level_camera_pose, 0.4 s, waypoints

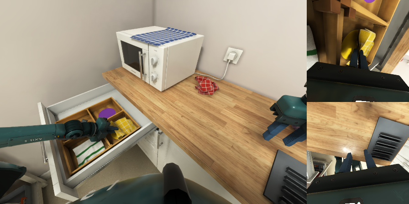R 341 281 164, 0 100 0, 93 0 -36, 36. L -210 533 362, 53 70 47, 53 -71 46, 4. Base. Head 8 42. Camera 583, 0 67 74, 100 0 0
R585570291500600500593500464036 L448633341553570547553429546004 B500500500 E500500

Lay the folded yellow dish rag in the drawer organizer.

L447634340552571547554430547000 E501500
